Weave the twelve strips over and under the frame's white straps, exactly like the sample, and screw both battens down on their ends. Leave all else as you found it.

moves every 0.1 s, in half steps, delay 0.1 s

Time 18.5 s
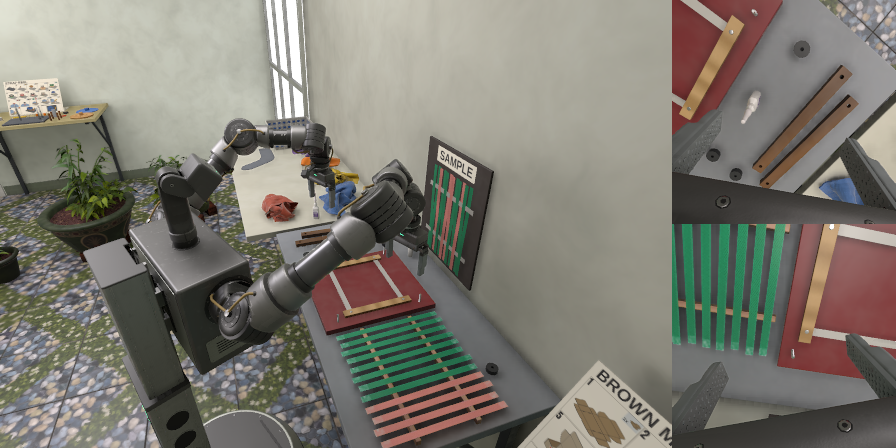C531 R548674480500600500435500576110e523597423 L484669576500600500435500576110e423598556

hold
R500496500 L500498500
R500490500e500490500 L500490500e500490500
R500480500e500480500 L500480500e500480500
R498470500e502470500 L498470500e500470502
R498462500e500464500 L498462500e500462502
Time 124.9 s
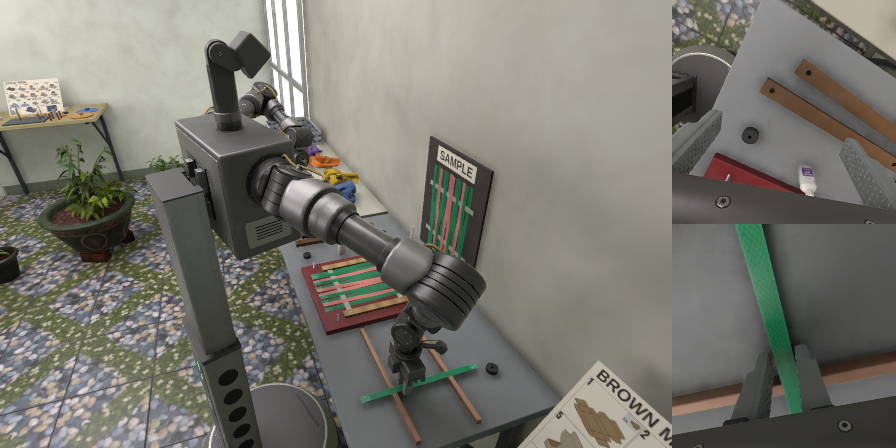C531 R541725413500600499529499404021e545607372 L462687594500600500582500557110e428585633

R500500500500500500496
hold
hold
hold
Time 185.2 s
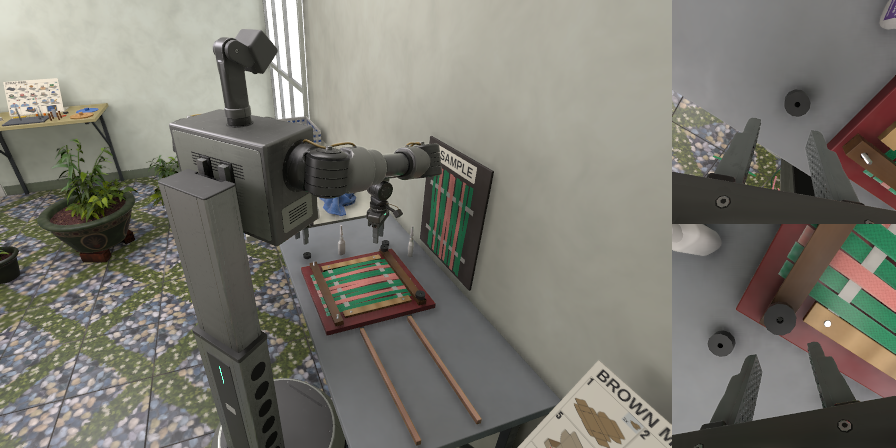C531 R538708568500600500455500411044e566610522 L463708568500600500566500425044e436614616

R500500500
hold
hold
hold
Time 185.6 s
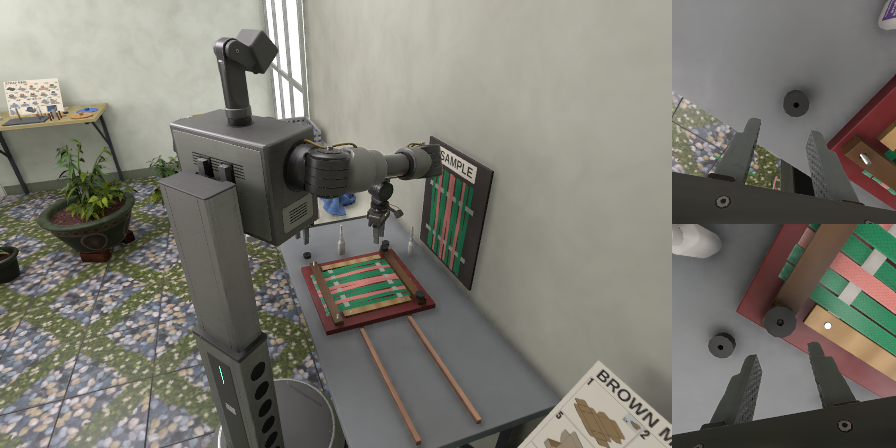C531 R539708568500600500455500411044e566610522 L463708568500600500566500425044e436614616

R503500505500486500506 L502500498500480500506
R506500513500466500500 L504500499500456500500
R510500526500440500500 L506500499500428500500e508494497
R516500533500422500500 L506500499500408500500e513488496
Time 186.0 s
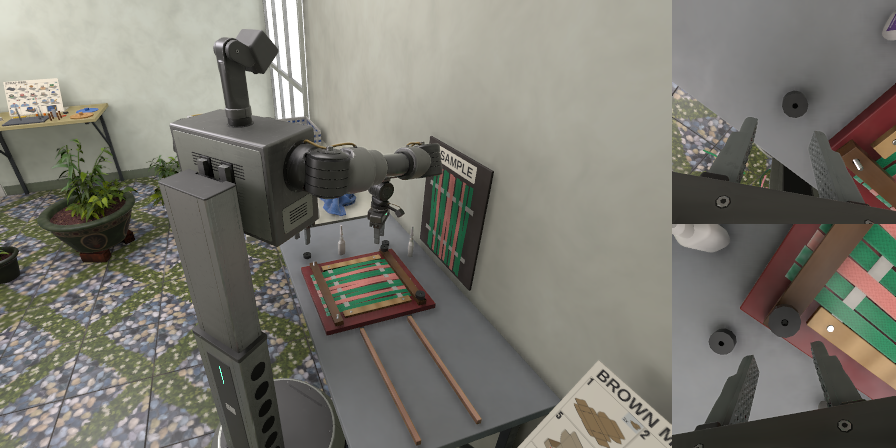C531 R539709569500600500465500406050e565609523 L464708568500600500577500436050e436615616

R519500537500410500500 L508500499500396500500
R519500537500406500500 L510502497500392500500
R519500537500406500500 L510506497500392500500e499518496
R517502539500406500500 L508514497500394500500e507508493
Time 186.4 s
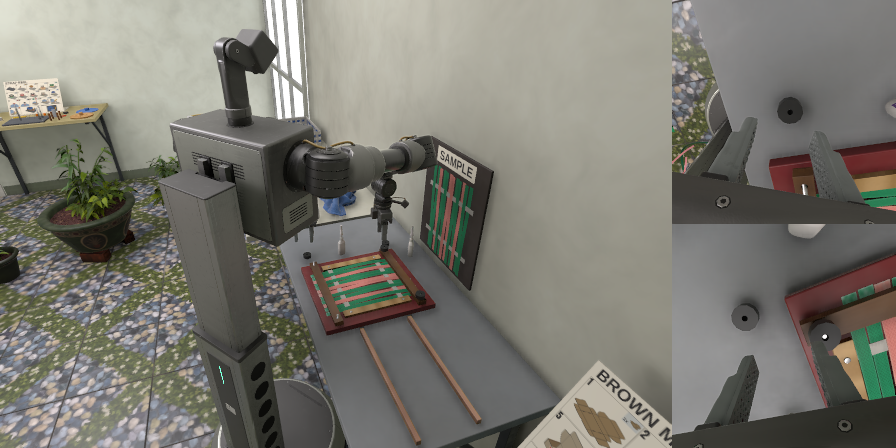C531 R543709576500600500525500403050e561606528 L466708568500600500600500500050e437615615

R519510539502406500500 L508526497500404500500e511504492
R517520537502408500500 L506536499500422500500e505518491
R516530529500426500500e467524521 L502542500500452500500
R511536522500446498500e472542514 L500540500500478500500
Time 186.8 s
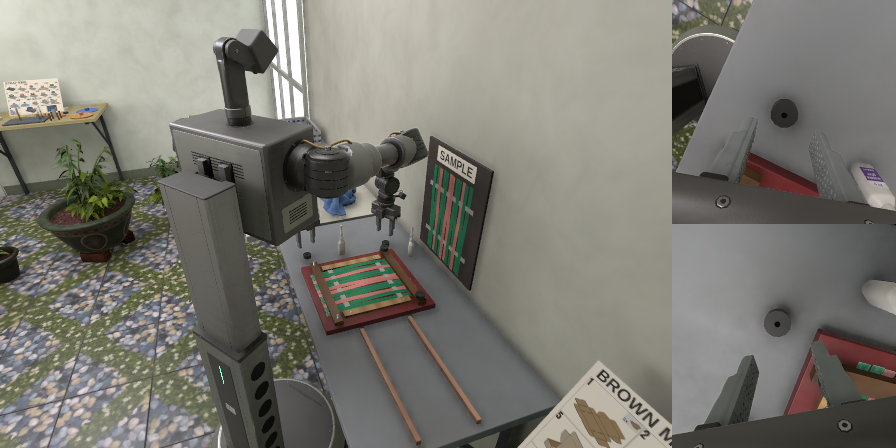C531 R547711583499600500579500439050e554604535 L467713567500600500578500563050e438617613

R505538511500470498500e479542507 L500524500
R500532502 L500508498
R500520498
hold
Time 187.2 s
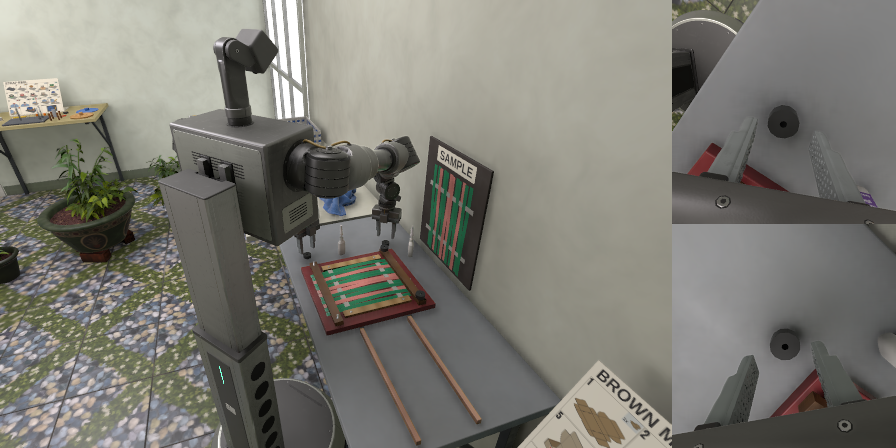C531 R548718587500600500592500461050e549611537 L467719568500600500571500570050e438622612

hold
hold
hold
hold
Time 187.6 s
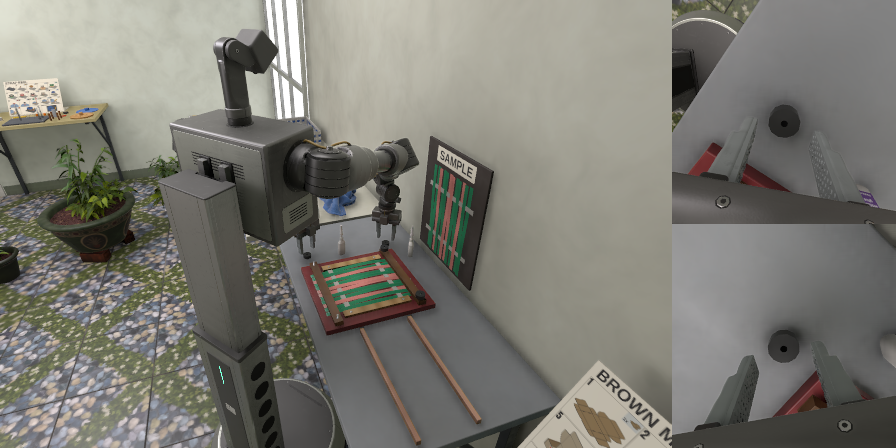C531 R548719586500600500592500461050e549612537 L467719567500600500572500570050e438622612

R500508500 L500508500500498500500
R500518500 L498518502
R498526500 L498528502
R498530502e486534498 L498530502500500498500
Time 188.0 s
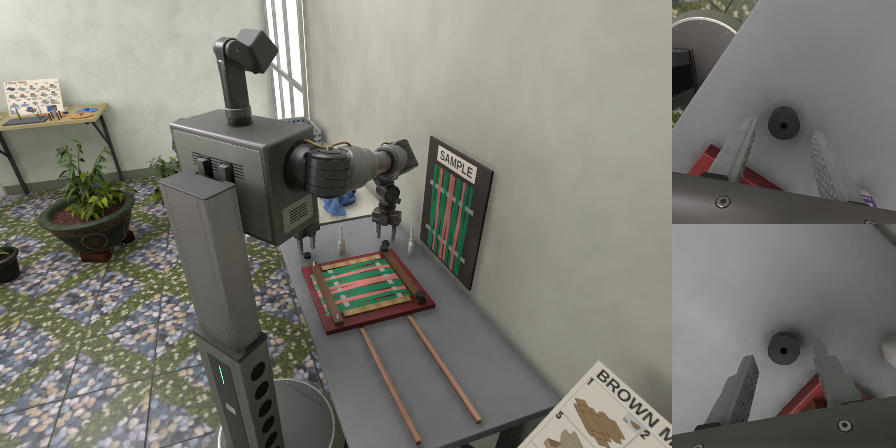C531 R548721586500600500592500461050e548613537 L467721567500600500571500570050e437623612

R500528500e488534496 L500528500
R500522500 L500522500
R500510500
hold
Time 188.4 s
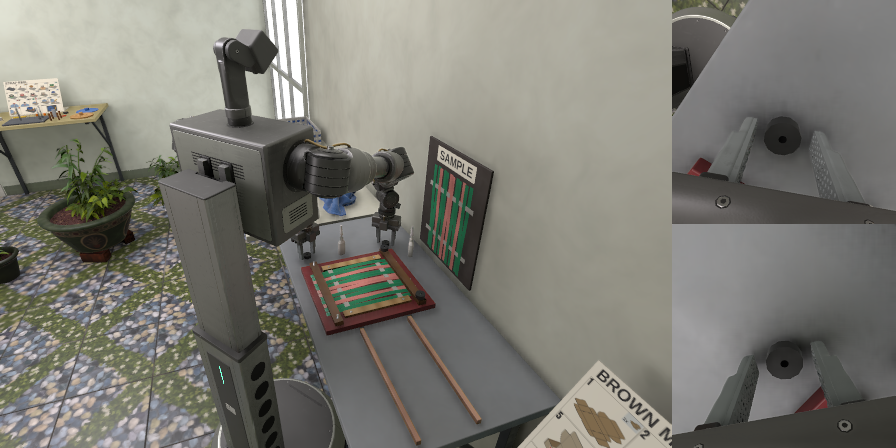C531 R548726587500600500592500461050e546619537 L467726568500600500571500571050e436627611

hold
hold
R500500500500500502472 L500500500500500500472
hold
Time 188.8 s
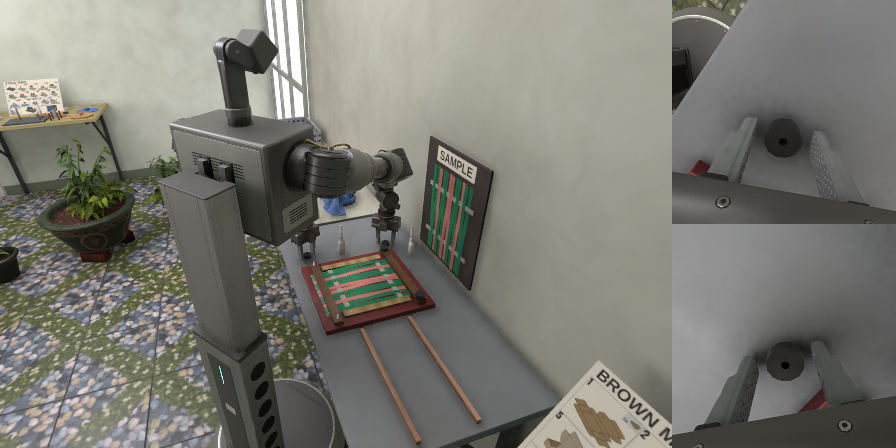C531 R548727586500600500592500461050e545620537 L467727568500600500571500570050e436627611

hold
hold
hold
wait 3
R500484500 L500486500
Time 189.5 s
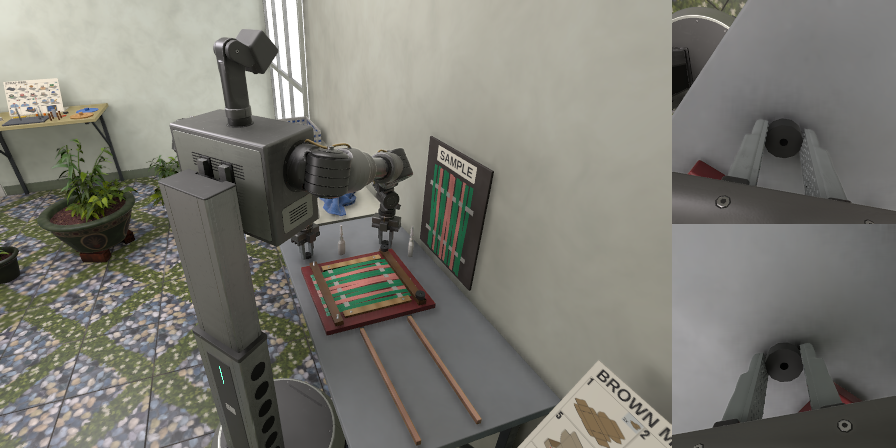C531 R548727586499600500592500461031e545620537 L467727568500600500571500570030e436627611

R500464500 L500470500
R501436496500496498500 L500442500500496500500
R495420489500492500500 L500424500500490500500
R490422470500478500500 L505422509500470502500
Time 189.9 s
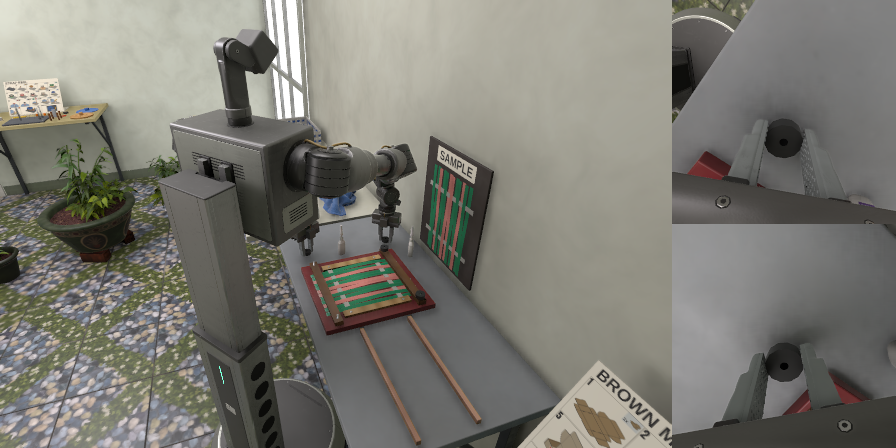C531 R548718586500600500593500463031e552610535 L467718568501600500570499572030e436621613

R481442449500462500500 L510438518500446502500e502452514
R469468423500440500500 L513462524500426500500e505454511
R460486401500424502500 L514484528500414500500e501468508
R454498384498412502500e549484453 L514498530500410500500e493490507
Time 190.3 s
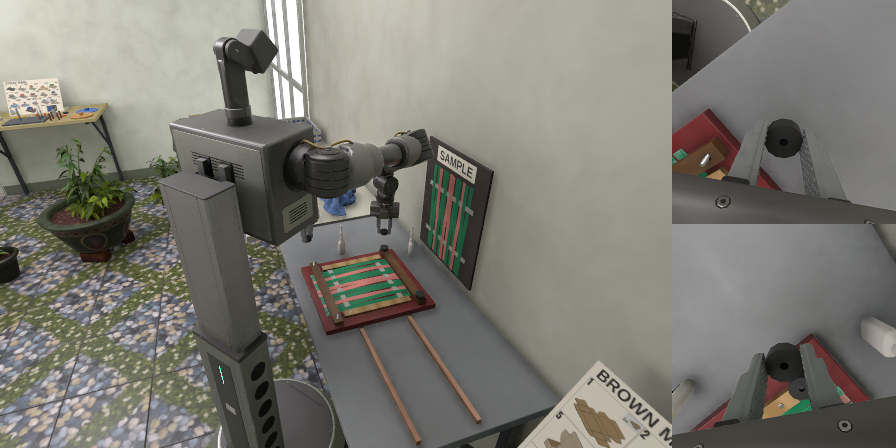C531 R544708577501600501599499487031e560602530 L469708571500600500542500591030e437613616

R453500380498408502500e543494454 L514502530500412500500e487504506
R451504378498406500500e534498460 L511504524500430500500
R451504380498408500500e530516460 L508502515500452500500
R452504384498410500500 L503500507500476500500
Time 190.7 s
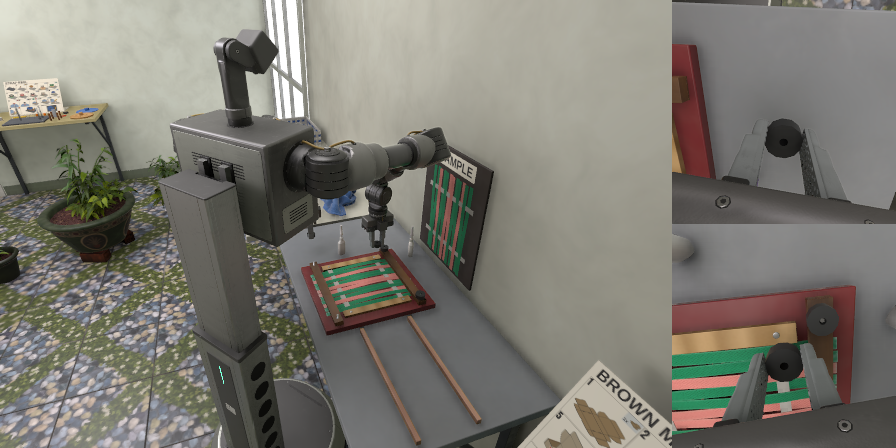C531 R534707553500600501587499549031e569599520 L472708577500600500484500599030e435612617

R457502393498418502500e521524469 L502500502
R467502419500438502500e514532470
R479502449500462500500e509526481
R491500477500482500500
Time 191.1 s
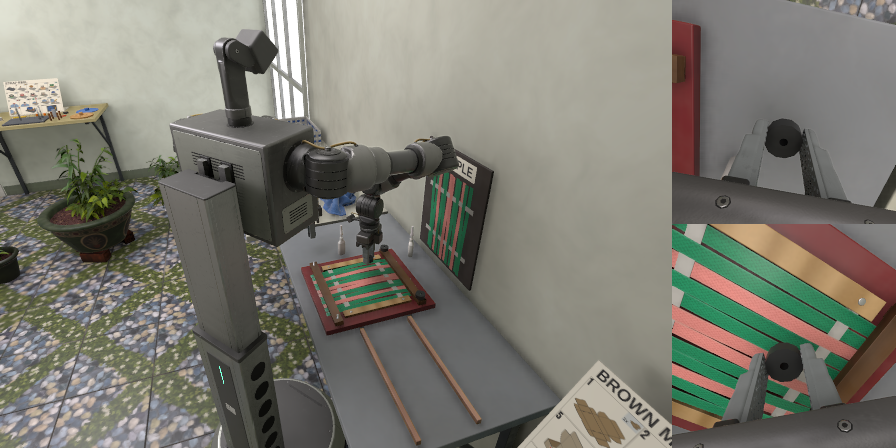C531 R526708531500600500547500588031e574604513 L472708578500600500474500596030e435613617

R497500493
hold
R500500502498500500500
hold
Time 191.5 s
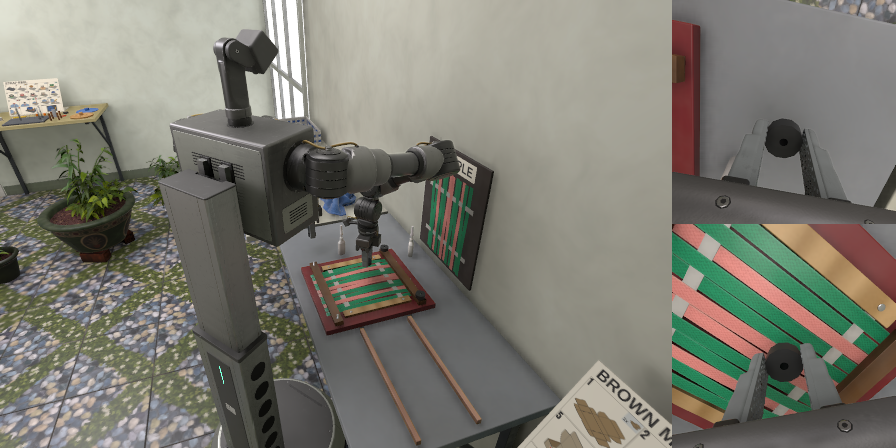C531 R524708529500600500539500592031e574606512 L472708578500600500474500597030e435613617

R500500500
B499500499
B491500492
B477500480
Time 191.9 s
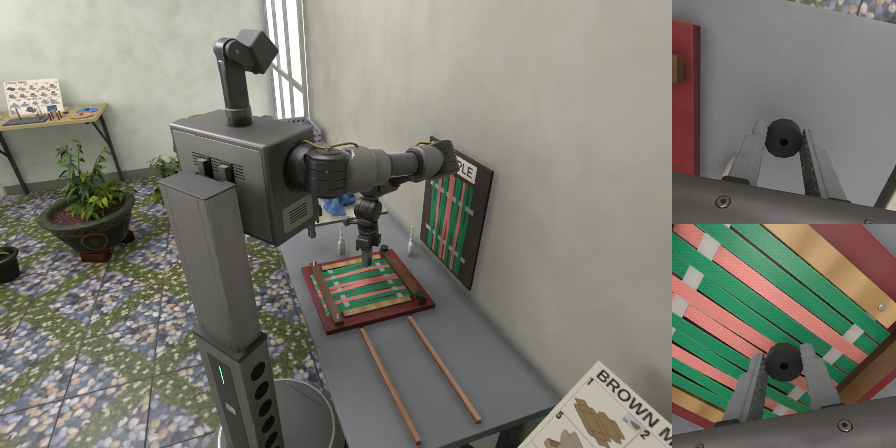C531 R524708529500600500539500592031e574606512 L472708578500600500474500597030e435613617

B460501466
L496494487 B449502455
R492494483 B444503451
R494496487 B444502453
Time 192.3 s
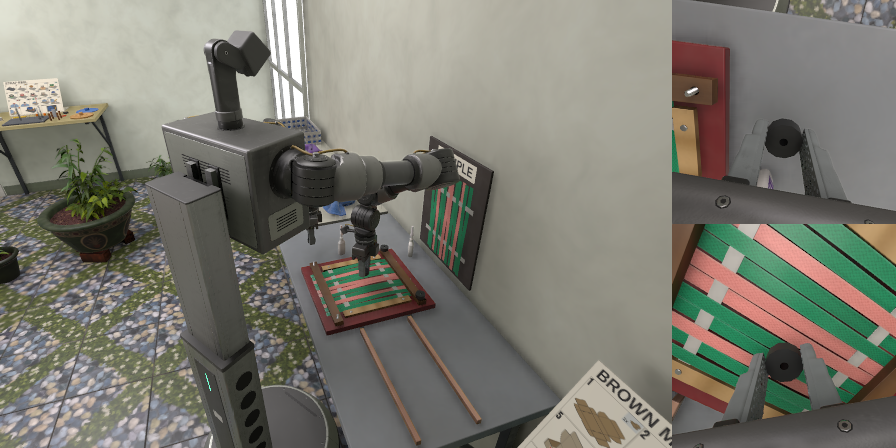C531 R520708511499600499547501588031e567606490 L472709564499600499482501598030e437613605

L498498500 B451502460
B465501471
B482501484
L506506511
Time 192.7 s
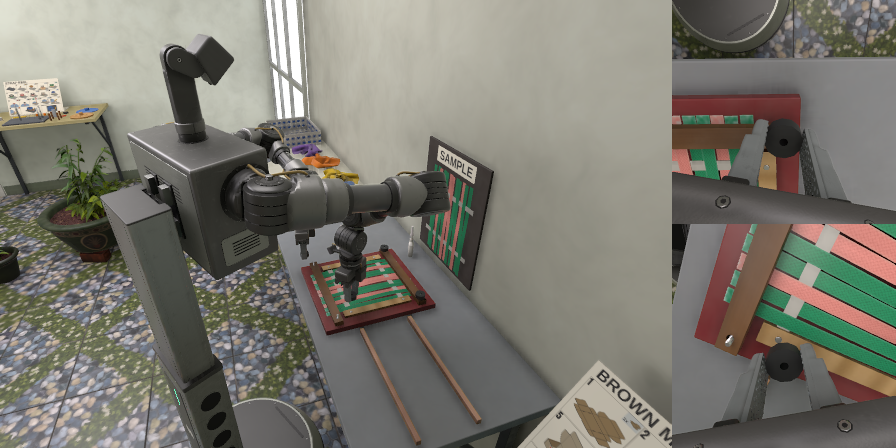C531 R508707482500600501557499582031e554606457 L467707540500600501494499600030e439613588

hold
R502500502
hold
hold
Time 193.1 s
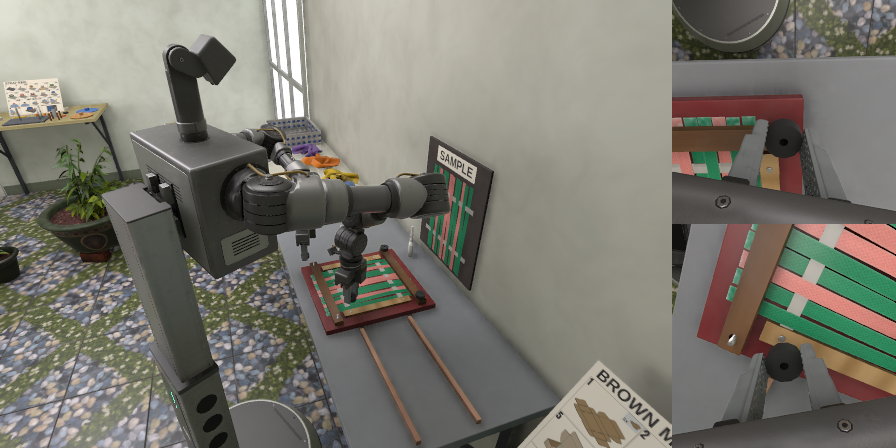C531 R509708482499600500557501582031e553606456 L468708541500600500495500600030e439613587

hold
hold
R502502502
hold
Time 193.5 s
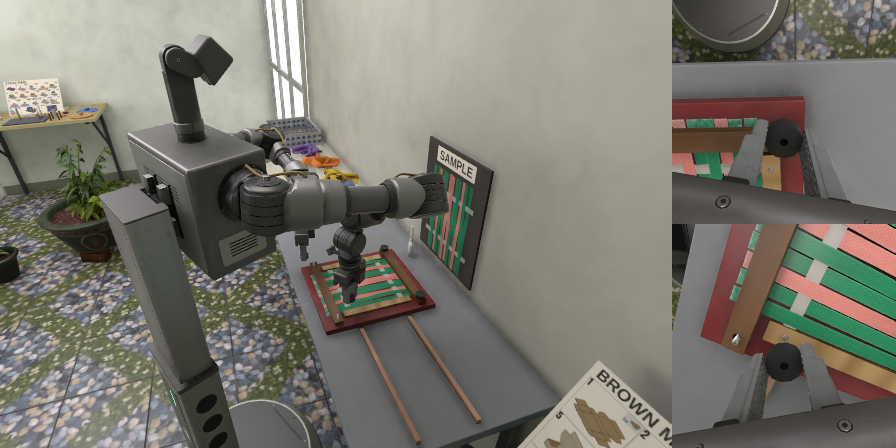C531 R508708481500600500557500582031e553606456 L467708540500600500495500600030e439613587

hold
R493500493500486500500
R486504488500470500500 L500500500500498500500
R477510480500446500500 L508504503500492500500
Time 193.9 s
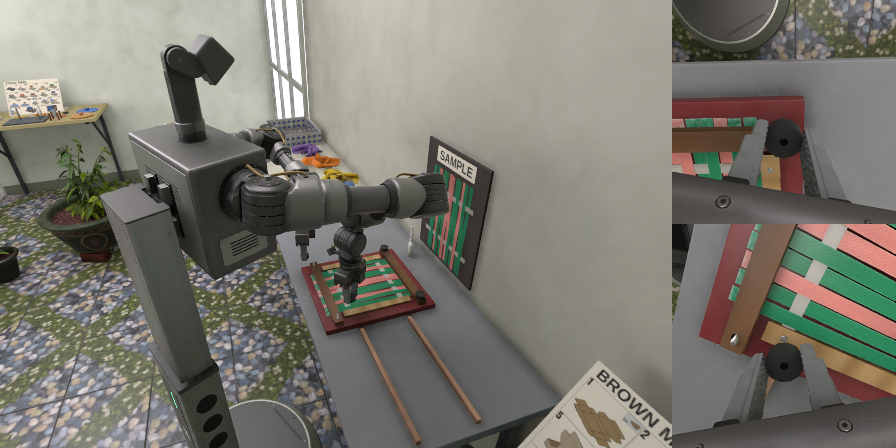C531 R507708481500600500552500585031e553606456 L468708540500600500495500600030e439613587

R469514475500428500500 L516508504500482500500
R464516471500418500500e492536503 L527514508500468500500
R466516469500418500500e492540497 L535518511500460500500
R473512474500436500500e492534497 L531516509500464498500
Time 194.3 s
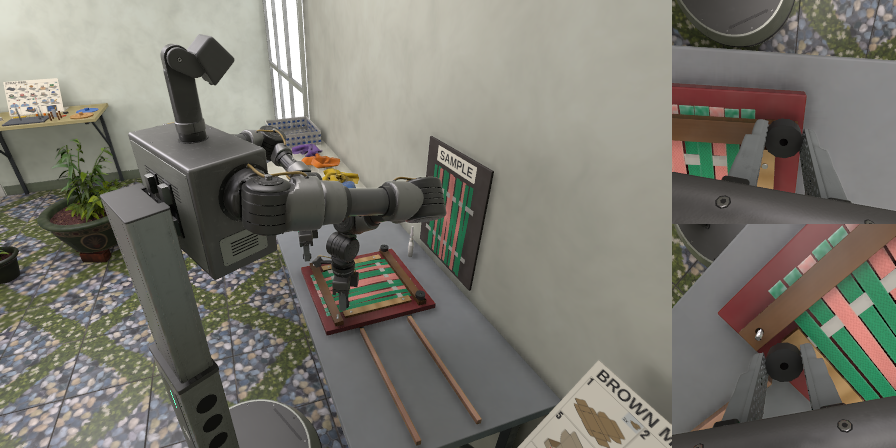C531 R501711476500600500503500600031e551613457 L472710542500600500478500598030e440615585

R482508483500458500500e493520503 L521512505500476498500
R489504494500480500500 L510506503500488498500
R496502499500492500500 L502502502500496500500
hold
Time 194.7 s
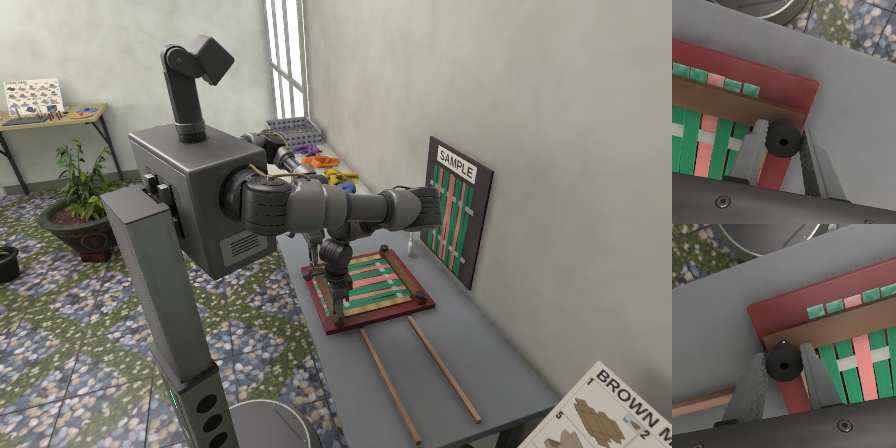C531 R498713473500600500477500597031e550615457 L476712543500600500464500593030e440617584

hold
R500500498500488500500
R500502498500470500500 L500500500500498500500
R498504498500450500500 L500504500500488500500
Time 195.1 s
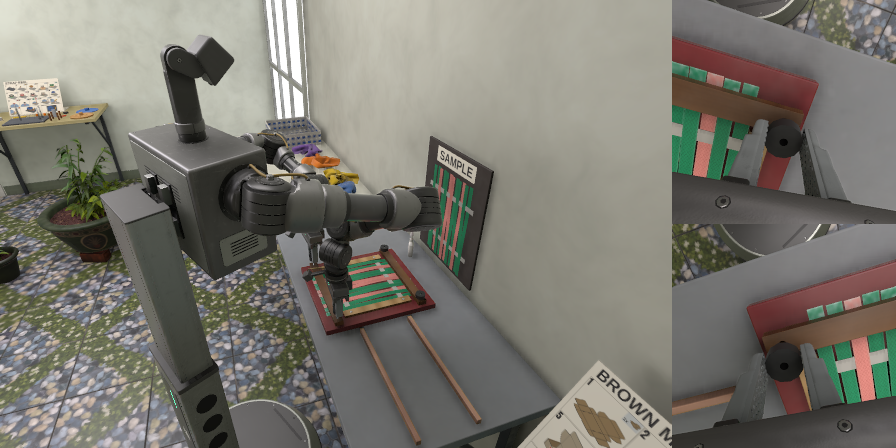C531 R498713473500600500474500596031e550615457 L475712543500600500464500593030e440617584

R498508498500442500500 L498508500500478500500
R498508498500454500500 L498512500500480500500
R500508498500474500500 L500512500500488500500
R500508498 L500510500
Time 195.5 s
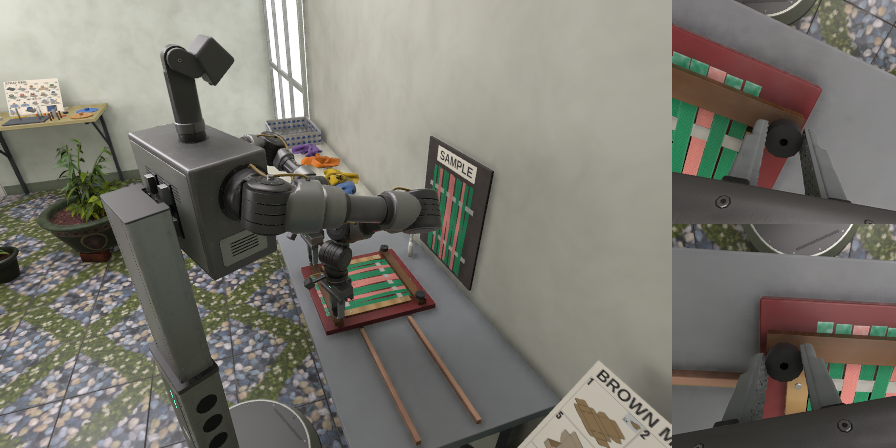C531 R498714472500600500442500581031e550617456 L475714543500600500453500588030e440619584

R500508500500496500500 L500508500
R500506500 L500506500
hold
hold
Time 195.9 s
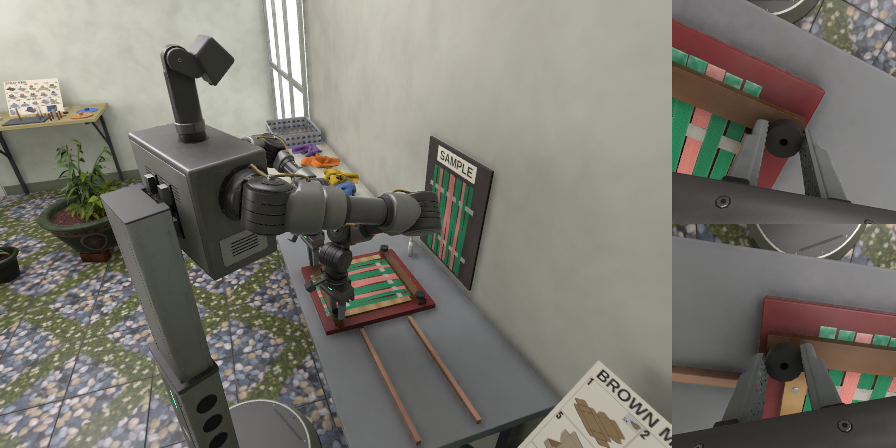C531 R498716472500600500438500578031e550618456 L476715543500600500452500587030e439620584

hold
R500502500 L500502500
R500506500 L500506500
R500510500 L498508500
R500508500500508500500 L498508500500508500500
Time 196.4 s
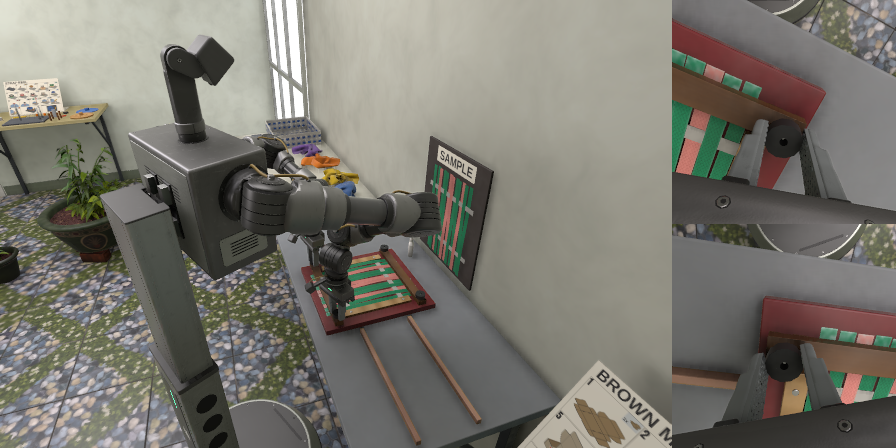C531 R498717472500600500438500578031e550618456 L476716543500600500452500588030e439621583

R500506500500550500500e501504496 L498504502500550500500
R500506500500594500500 L498504502500594500500
R500506500500618500500 L498504502500618500500e517470496
R500506500502626500500 L498504502500626500500
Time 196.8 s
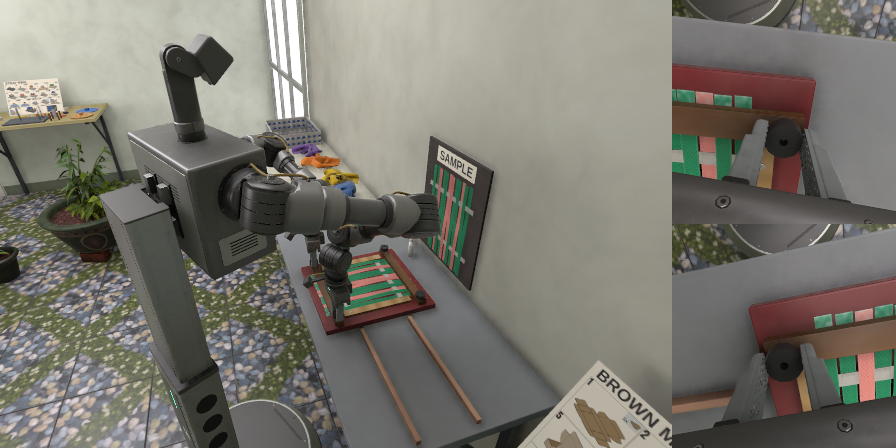C531 R498717473500600500476500597031e550619455 L476717543500600500492500600030e440619583

R500506500502628500500e501510490 L500504502500628500500
R500506498500626500500 L500504502500626500500
R500506498500626500500 L500504500500624500500e522468487
R500506498502626500500 L500504500500626500500
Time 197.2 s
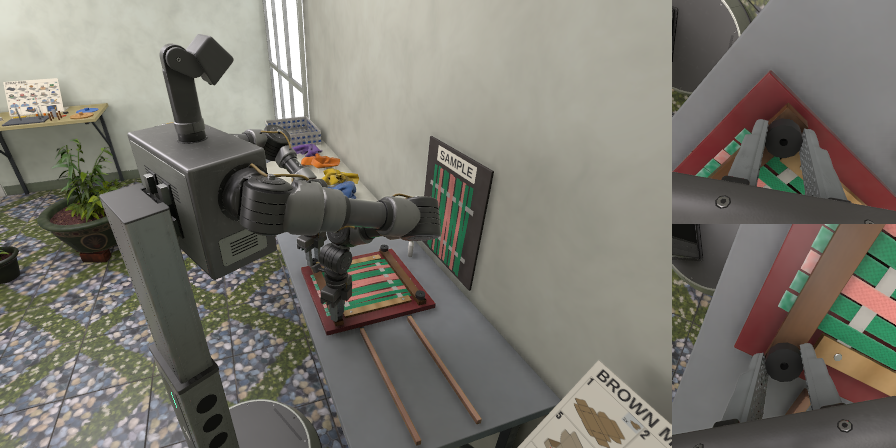C531 R498717473500600500560500580031e550620454 L476717543500600500572500569030e444613582

R500506498502626500500 L500504500502628500500e511488492
R500506498500626500500 L500504500502628500500e498508500
R500504498500626500500 L498504500500626500500
R500504498500628500500e499508494 L498504500500626500500e500504498
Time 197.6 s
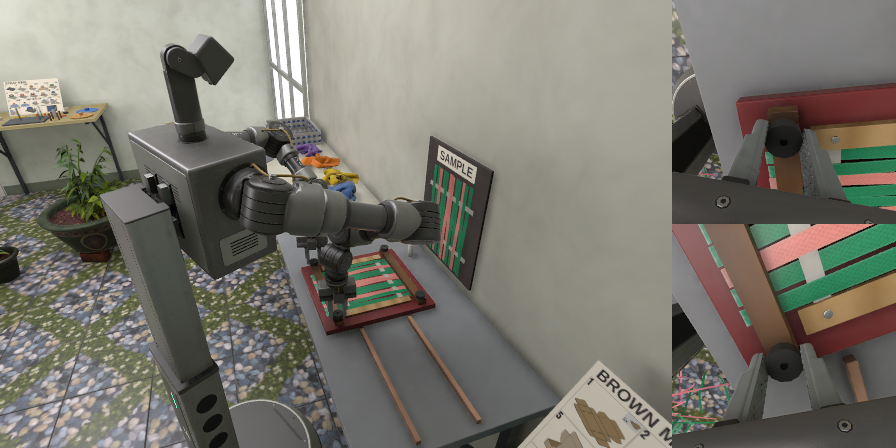C531 R498717473500600500600500504031e550622452 L476717543500600500599500487030e446609581

R501504496500628500500 L498504500500626500500e500502500
R499504496500626500500 L498504500500626500500e500502500
R499504496500626500500 L498504500500628500500e500506498
R499504496500626500500 L498504500500626500500e500500500
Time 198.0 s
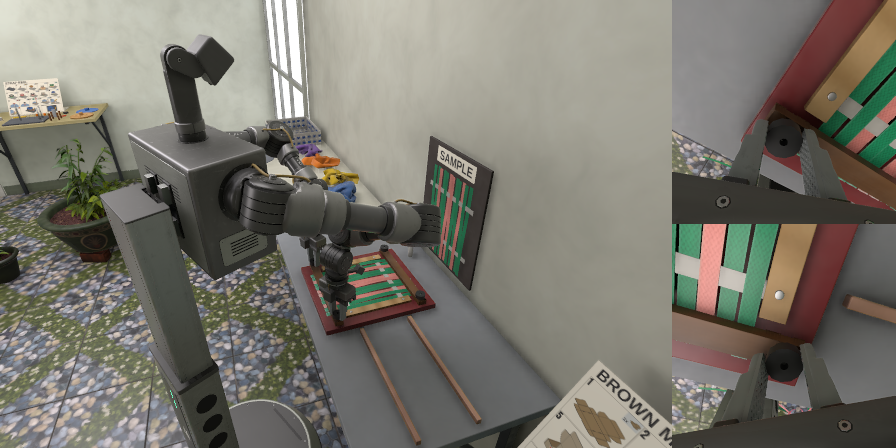C531 R498717473500600500566500425031e550623451 L476717543500600500553500415030e447609580

R498504498500626500500 L498504500500626500500e500506498
R498504498500626500500 L498504500500626500500e500506498
R498504498500626500500 L496504499500626500500e498504502
R498504498500626500500 L496504499500626500500e500506498
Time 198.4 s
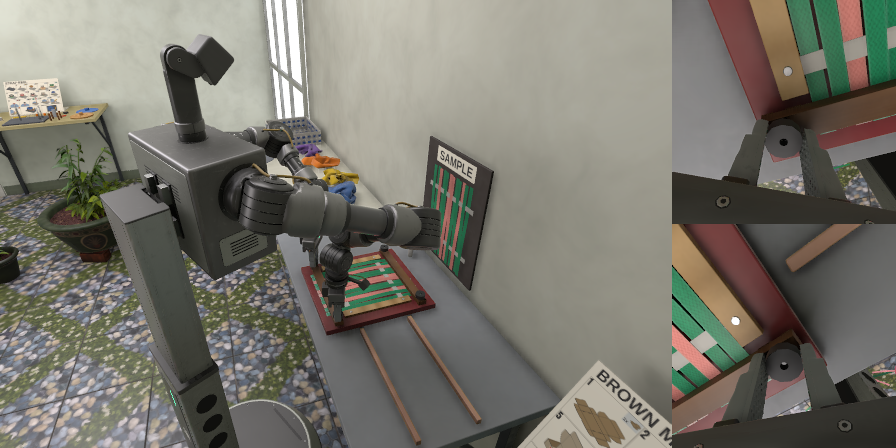C531 R498717473500600500484500401031e550625450 L476717543500600500468500405030e446609580

R498504498500626500500 L496504499500628500500e500500500
R498504498500626500500 L496502499500626500500e498502502
R498504498500626500500 L496502499500626500500e500500500
R498504500500626500500 L496502501500626500500e498502502
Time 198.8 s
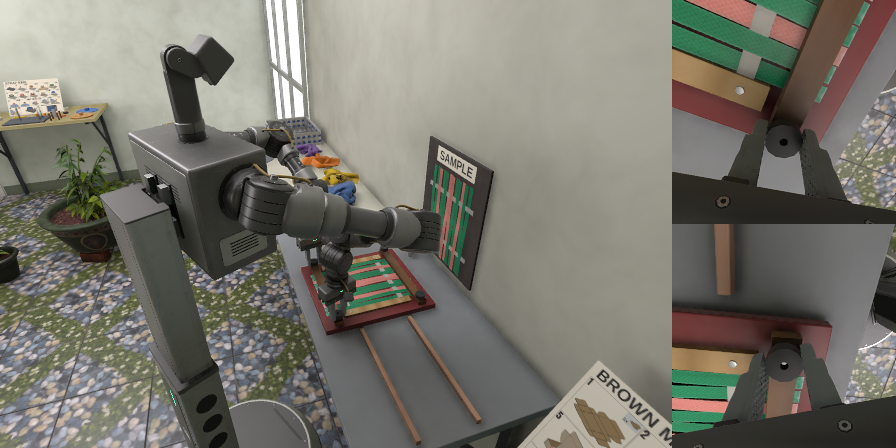C531 R498717472500600500413500451031e550626449 L476717542500600500406500466030e447609580

R498504500500626500500 L496502501500626500500
R498504500500618500511 L496502501500618500511
R498504500500578500500 L498502502500576500500
L498502502500532500500
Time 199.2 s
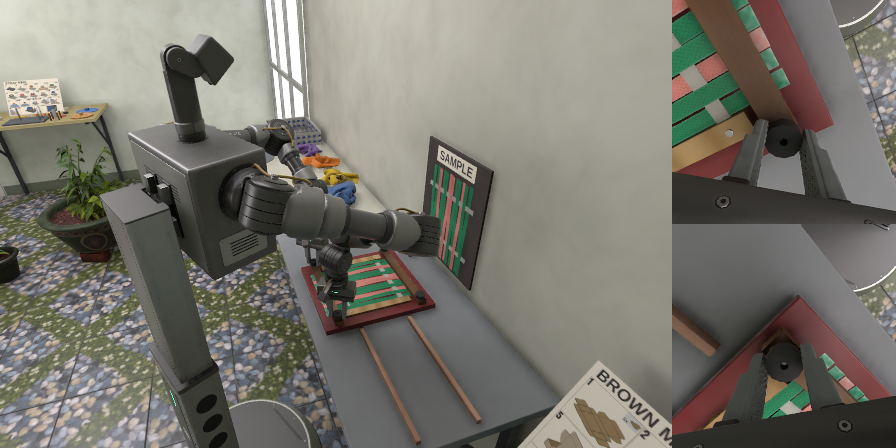C531 R498717472500600500405500531038e549628447 L476717542500600500411500546030e448607579

hold
R500498502502492500500 L500500500500492500500
R500500500502452500500e501492504 L500500500500450500500
R500500498500406500500 L500500498500406500500
